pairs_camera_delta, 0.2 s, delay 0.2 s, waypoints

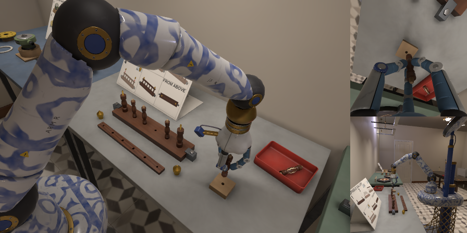R 150 139 640, -2 77 64, 65 -48 59, 13, tips 0 -12 145, 14 7 146, -14 7 146. Base. Camera 616, 3 -77 -64

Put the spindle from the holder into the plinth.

position x=-30 y=-77 z=+36 rotation rx=+10.3 ry=+9.9 rz=-12.0 grip=-12 thumb thumb_x=+0 thumb_y=+4 thumb_z=-2 index index_x=-17 index_y=-4 index_z=-8 middle middle_x=+17 middle_y=-4 middle_z=-8 | base forward=+0 left=+0 turn_left=+0.0
